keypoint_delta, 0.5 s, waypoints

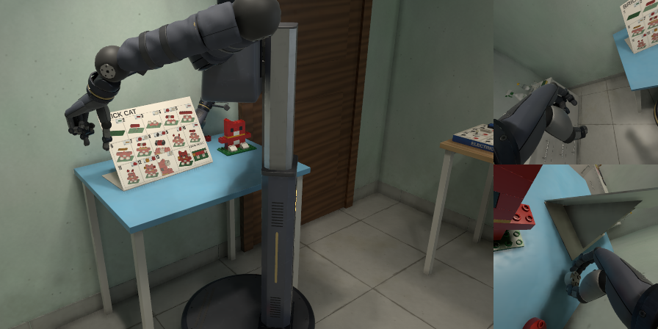R -249 680 1938, -24 96 10, -40 0 -92, 25, tips 15 27 124, 24 66 125, 7 68 126, -10 42 56, -22 42 51. L -361 349 969, 0 100 0, 88 0 -48, 31, tips 15 -15 124, 15 -78 125, 6 -43 74, -10 -40 66, -21 -40 59. Base. Camera 722, 0 39 92, 100 1 0

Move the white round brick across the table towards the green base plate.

R504506505498501485509501511t501512497i499495499m500493498r500500500l501499501 L500500500503500498495500502t500500500i500500500m500500500r500500500l500500500 B500500500
